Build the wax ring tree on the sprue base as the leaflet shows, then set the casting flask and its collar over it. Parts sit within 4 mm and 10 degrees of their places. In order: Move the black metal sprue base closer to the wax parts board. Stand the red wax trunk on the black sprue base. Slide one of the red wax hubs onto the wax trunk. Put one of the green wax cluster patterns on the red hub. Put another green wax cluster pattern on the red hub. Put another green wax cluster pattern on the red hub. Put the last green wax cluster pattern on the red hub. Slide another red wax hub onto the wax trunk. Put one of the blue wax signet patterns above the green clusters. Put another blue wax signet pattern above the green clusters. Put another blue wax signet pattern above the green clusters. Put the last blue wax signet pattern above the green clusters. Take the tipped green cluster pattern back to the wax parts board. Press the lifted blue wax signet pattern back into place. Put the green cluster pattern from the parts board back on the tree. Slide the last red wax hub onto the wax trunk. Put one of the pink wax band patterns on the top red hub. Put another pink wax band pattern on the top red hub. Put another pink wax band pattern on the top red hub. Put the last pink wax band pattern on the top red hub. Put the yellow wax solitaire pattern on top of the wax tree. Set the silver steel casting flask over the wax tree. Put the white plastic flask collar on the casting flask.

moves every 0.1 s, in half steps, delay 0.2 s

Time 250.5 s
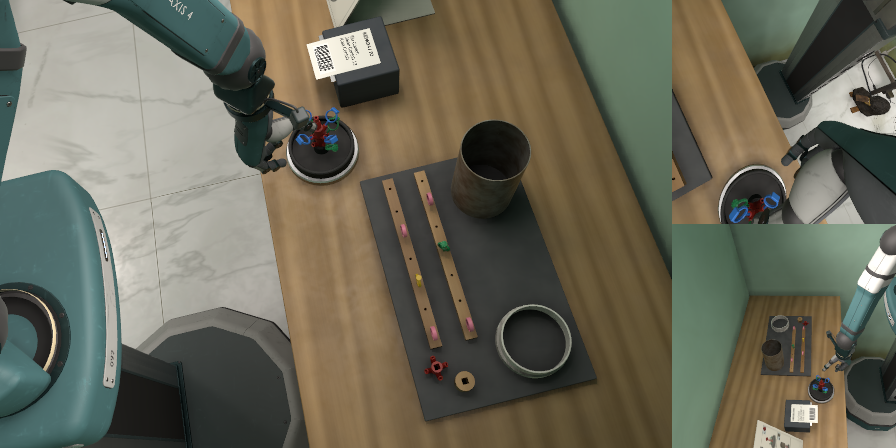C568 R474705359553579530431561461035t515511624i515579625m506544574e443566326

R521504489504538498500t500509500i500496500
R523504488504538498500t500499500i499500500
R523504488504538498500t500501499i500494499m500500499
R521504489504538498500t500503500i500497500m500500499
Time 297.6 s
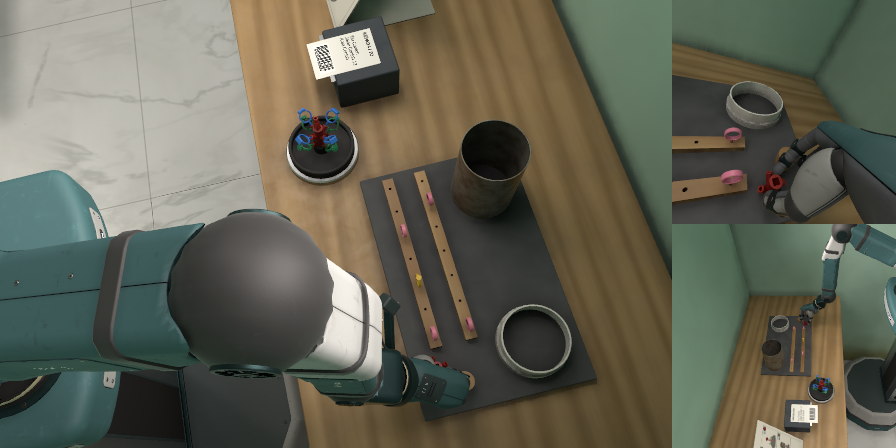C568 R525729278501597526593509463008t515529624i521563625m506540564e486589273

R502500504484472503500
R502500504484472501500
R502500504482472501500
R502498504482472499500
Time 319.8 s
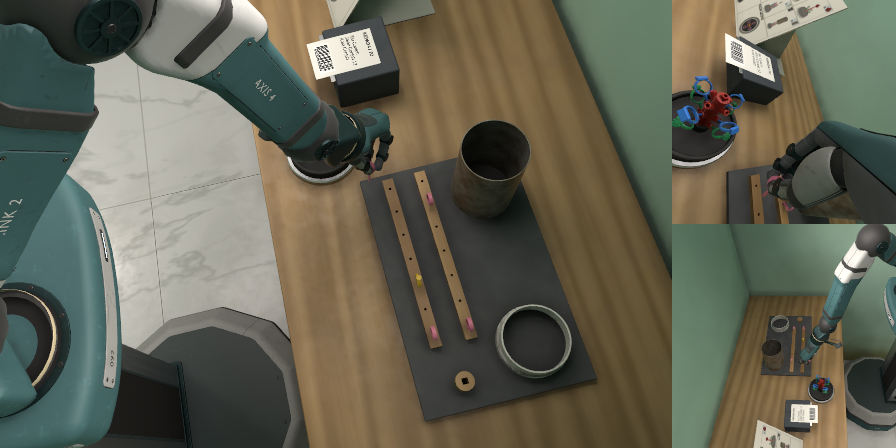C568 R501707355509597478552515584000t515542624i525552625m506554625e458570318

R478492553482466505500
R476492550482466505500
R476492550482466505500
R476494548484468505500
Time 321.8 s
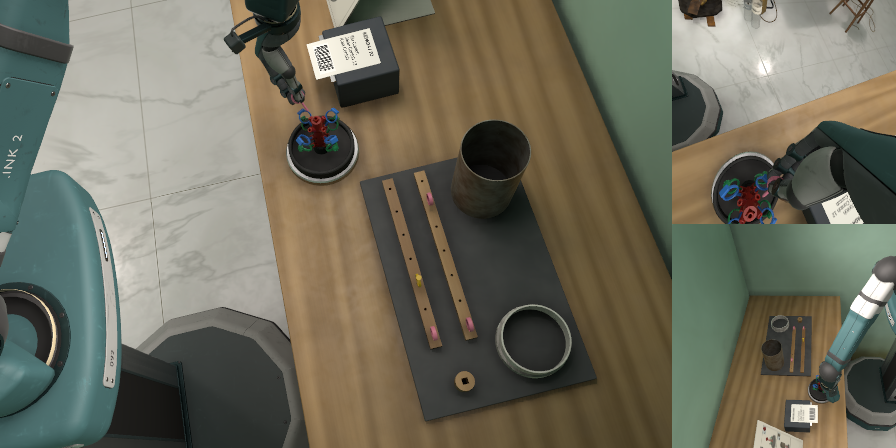C568 R473706383536579451450561561000t515542624i524551625m506554625e443582340

R500500500
hold
R502504498
R502506494498498502500
R502506496
R502506500
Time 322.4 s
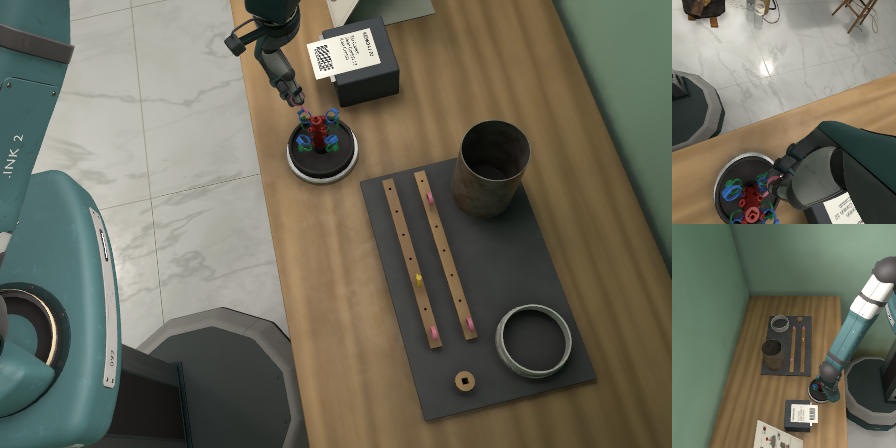C568 R473706382536579451450561561000t515542624i524551625m506554625e444583340

R502506500
R502506498
R502504498
R502502498
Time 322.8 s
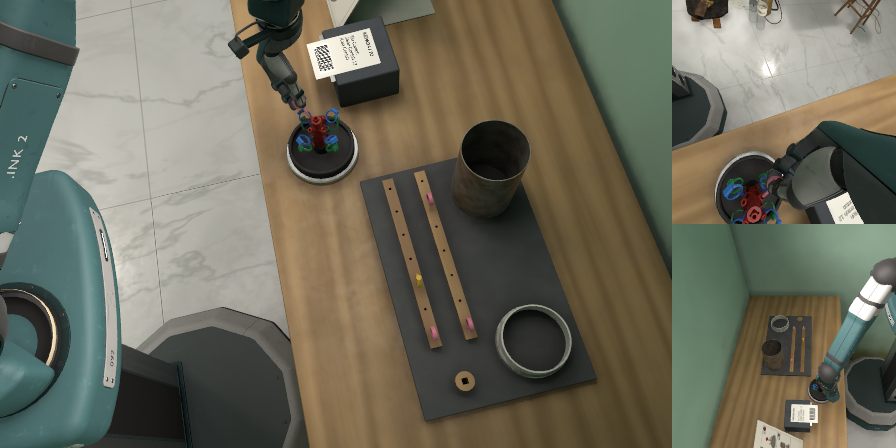C568 R474708382536579450449561560000t515542624i524551625m506554625e444584340

R502500498
R502502498500502500500
hold
R500500498
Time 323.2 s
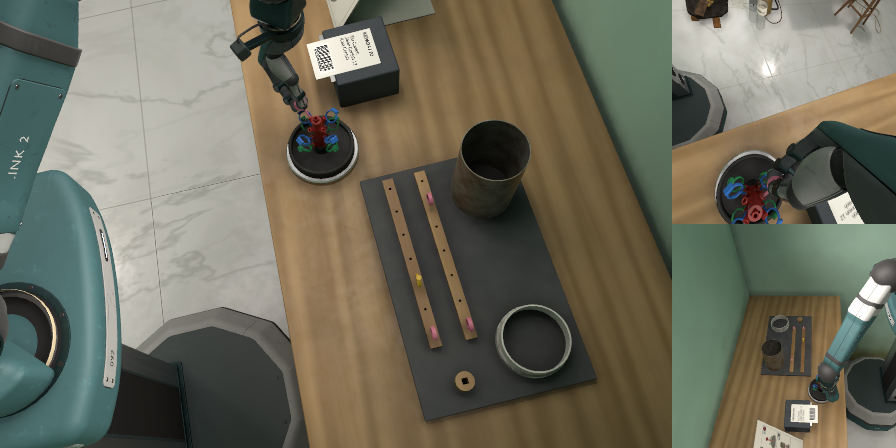C568 R474708382536579450449561560000t515542624i524551625m506554625e444584340

Rt501504499m500496498
hold
hold
hold
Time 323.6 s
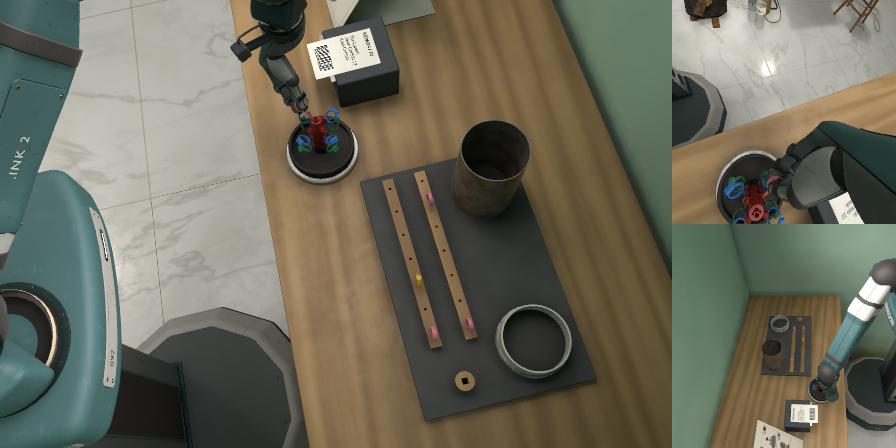C568 R474708381536579450449561561000t515541624i524551625m506554625e445584340

hold
R502500498t501507498i498495498
R504502496t501508498m500496498
R504502496500502500500i498494498
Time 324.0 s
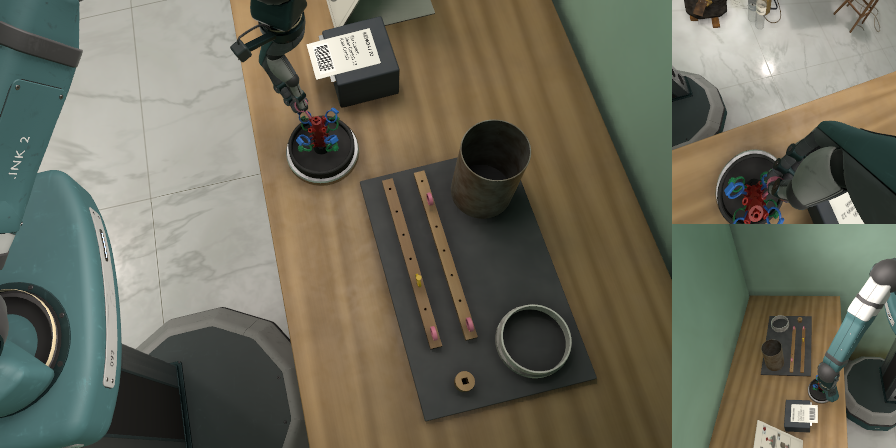C568 R475708381536579450449561561000t515541624i523551625m506554625e445584340

R504502496
R504502496500502500500m499495498
R502504496i499495498
R502502498t501507497
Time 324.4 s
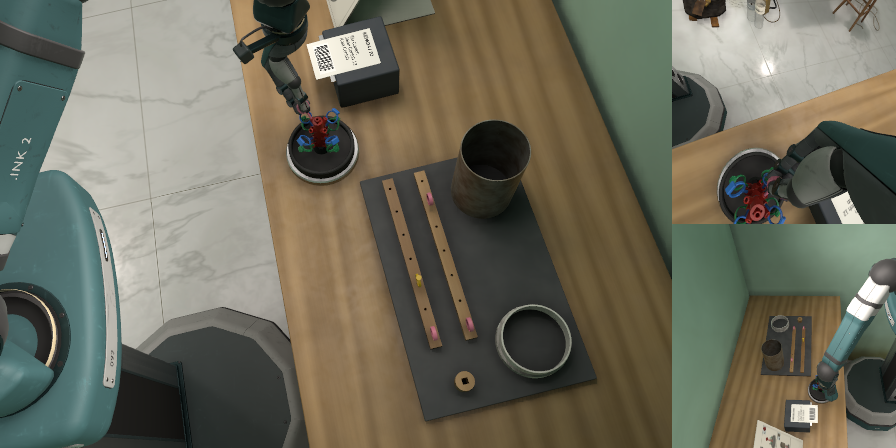C568 R475709381535579450450561561000t515542624i523551625m507554625e445584340

hold
hold
hold
hold
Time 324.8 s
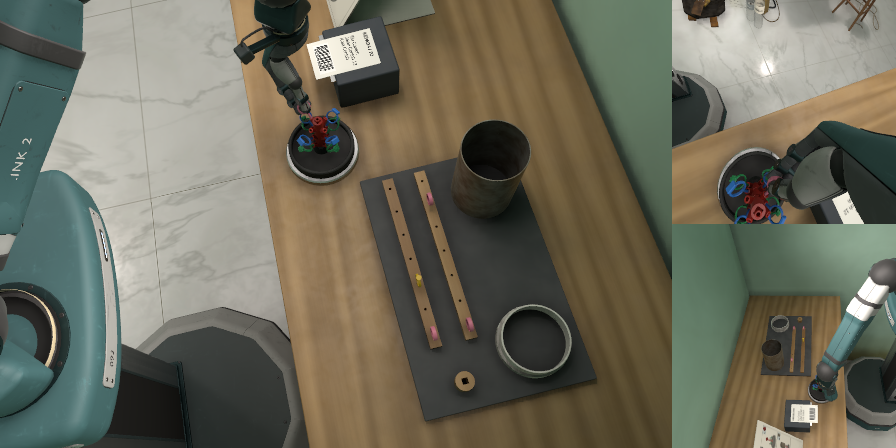C568 R475709381535579450450561561000t515541624i523551625m506553625e445584340

hold
R500500500t501497500i500503501m499502501
Rt502498499m499503501
Rm499504501
Rt502497499i499503500m499502500
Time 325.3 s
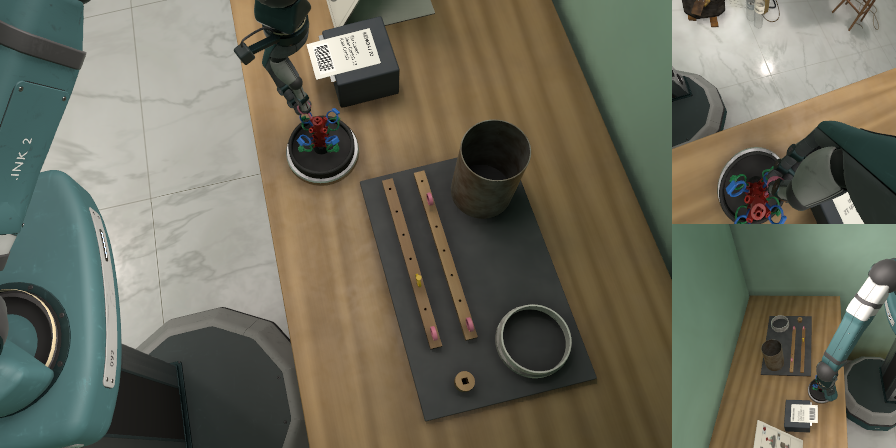C568 R475709381535579450450561561000t516540623i523553626m505555626e445584340

Rt500494501i499503501m499499500
Rt498492501i499503500
Rt497491502i499501500
Rt497492501i499503500
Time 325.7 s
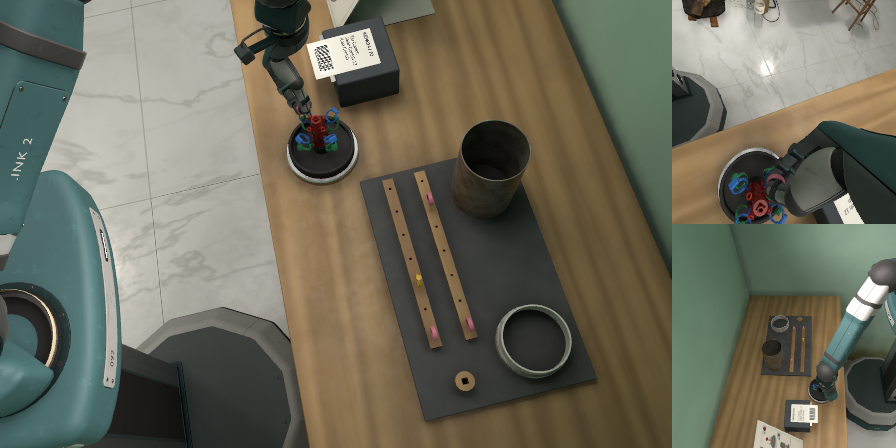C568 R475709381535579450450561561005t517535623i522556627m504556626e445584340

Ri499500500
Ri500498499
Rt500499500i500497499
hold
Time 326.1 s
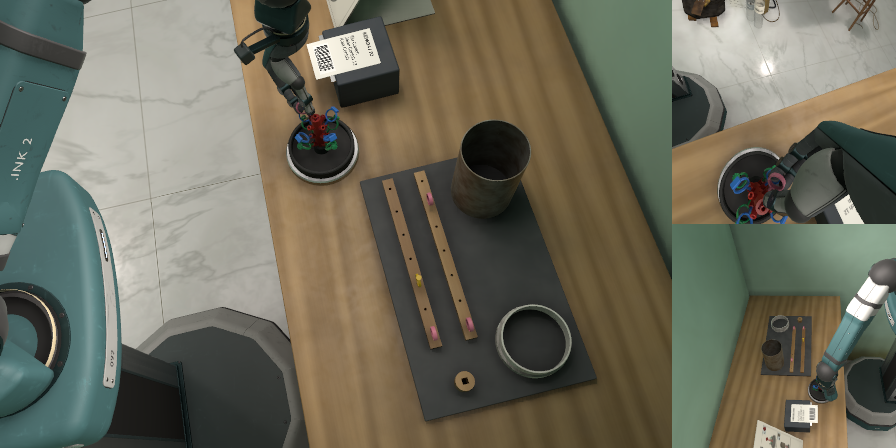C568 R475709381535579450450561561013t514528624i521556626m504555626e445584340

hold
hold
hold
hold
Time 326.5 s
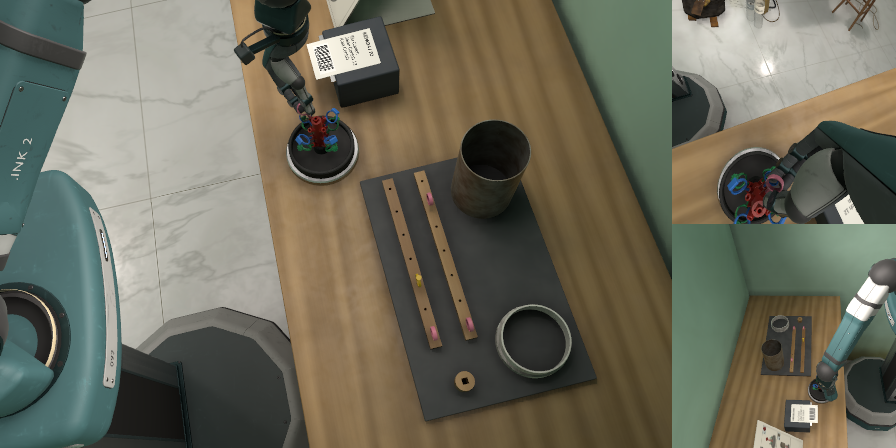C568 R475709381535579450450561561012t514528624i521554625m504555626e445584340

hold
hold
hold
hold
hold
